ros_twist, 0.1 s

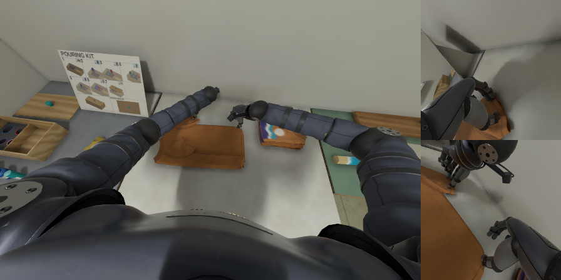R 575 -62 53, 0 0 -100, 91 42 0, 43, tips 15 18 124, 23 76 125, 6 76 125, -10 40 66, -21 39 59. L 611 195 17, -19 14 -97, -47 -88 -3, 33, tips 15 -23 124, 23 -70 125, 6 -72 125, -10 -40 65, -21 -40 58. Base. Head 8 60. Camera 116 9 638, 49 7 -87, 14 -99 0

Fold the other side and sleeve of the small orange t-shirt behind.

right_twist: {linear: {x: 0.000, y: 0.000, z: 0.000}, angular: {x: 0.00, y: 0.00, z: 0.00}}
right_gripper: {position: 0.043}
right_thumb: {thumb_x: 0.000, thumb_y: 0.000, thumb_z: 0.000}
right_index: {index_x: 0.000, index_y: 0.000, index_z: 0.000}
right_middle: {middle_x: 0.000, middle_y: 0.000, middle_z: 0.000}
right_ring: {ring_x: 0.000, ring_y: 0.000, ring_z: 0.000}
right_little: {little_x: 0.000, little_y: 0.000, little_z: 0.000}
left_twist: {linear: {x: 0.000, y: 0.000, z: 0.000}, angular: {x: 0.00, y: 0.00, z: 0.00}}
left_gripper: {position: 0.037}
left_thumb: {thumb_x: -0.001, thumb_y: -0.013, thumb_z: -0.001}
left_index: {index_x: 0.000, index_y: 0.000, index_z: 0.000}
left_middle: {middle_x: 0.000, middle_y: 0.011, middle_z: 0.000}
left_ring: {ring_x: 0.000, ring_y: 0.000, ring_z: 0.000}
left_little: {little_x: 0.000, little_y: 0.000, little_z: 0.000}
cmd_vel: {linear: {x: 0.000, y: 0.000}, angular: {z: 0.00}}
head: {pan: 0.00, tilt: 0.00}
